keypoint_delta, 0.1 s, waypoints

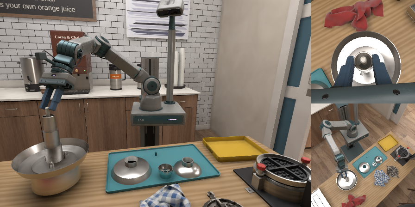R -366 158 555, -16 84 -52, -96 0 29, 29. Camera 1254, 0 25 97, 100 -1 0

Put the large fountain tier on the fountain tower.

R523492519503500499495500502
